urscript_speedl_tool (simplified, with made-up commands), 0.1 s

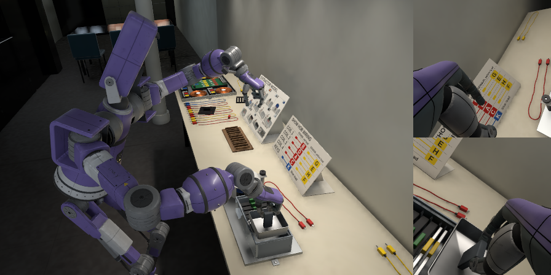R 165 730 741, 1 100 0, 98 -1 20, 13, tips 16 28 124, 16 67 125, 6 45 63, -10 43 56. L 171 514 1175, 0 100 0, -92 0 40, 22, tips 15 -21 125, 16 -72 125, 6 -43 74, -10 -40 66. Base. Camera 883, -3 49 87, 100 6 0

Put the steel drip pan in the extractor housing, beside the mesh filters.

right: speedl(in_tool([-0.001, -0.001, 0.042, 0.00, 0.00, 0.00]), a=5)
right: rq_move(255)
right: set_thumb([0.000, 0.000, 0.000])
right: set_index([0.000, 0.000, 0.000])
right: set_middle([0.000, 0.000, 0.000])
right: set_ring([0.000, 0.000, 0.000])
left: speedl(in_tool([0.000, 0.000, 0.000, 0.00, 0.00, 0.00]), a=5)
left: rq_move(197)
left: set_thumb([0.000, 0.000, 0.000])
left: set_index([0.000, 0.000, 0.000])
left: set_middle([0.000, 0.000, 0.000])
left: set_ring([0.000, 0.000, 0.000])
set_base([0.000, 0.000, 0.00])
